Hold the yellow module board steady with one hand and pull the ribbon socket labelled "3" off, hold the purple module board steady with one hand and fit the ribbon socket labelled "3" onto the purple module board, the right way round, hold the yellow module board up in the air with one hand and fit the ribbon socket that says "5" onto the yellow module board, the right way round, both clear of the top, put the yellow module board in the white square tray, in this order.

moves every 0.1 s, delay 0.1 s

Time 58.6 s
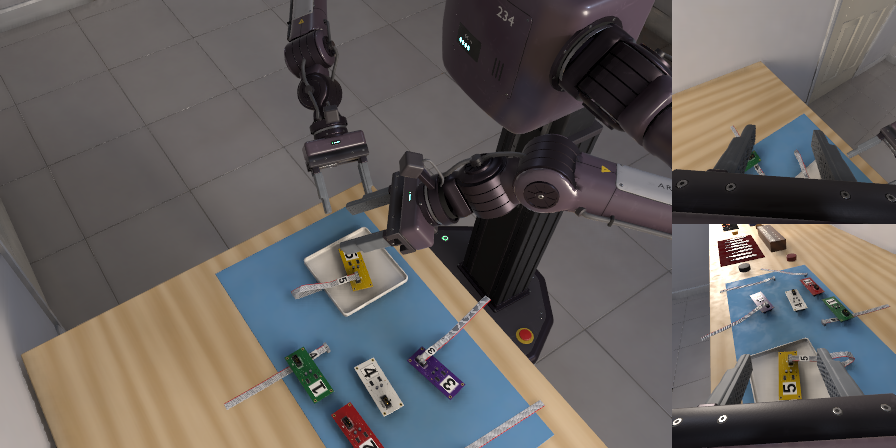C553 R507731432526551418404500471070e488679563 L504689389419557511513500599060e631649357

hold
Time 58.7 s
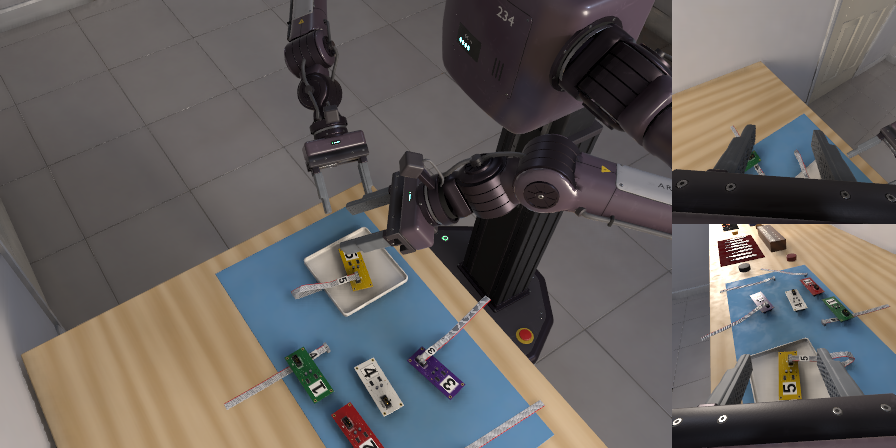C553 R507731432526551418404500471070e488679563 L504689389419557511513500599060e631649357

done
